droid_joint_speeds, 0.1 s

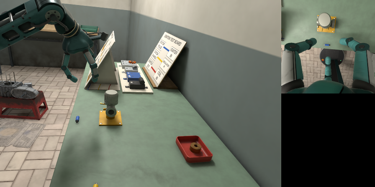R joints -1 0 119 35 -83 123, 455 72 993, 26 3 -96, -47 -87 -15, 72, tips 0 -45 152, 39 22 152, -38 22 152. Torso joints 812. Base. Camera 465 -606 1234, 25 88 -41, 97 -23 10

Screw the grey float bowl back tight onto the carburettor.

[0.23, -0.42, 0.38, 0.33, 0.17, -0.32, 0.46, 0.000, 0.000, 0.000, 0.000, 0.000, 0.000, 0.000, 0.000, 0.000, 0.000, 0.000, 0.000, 0.00]
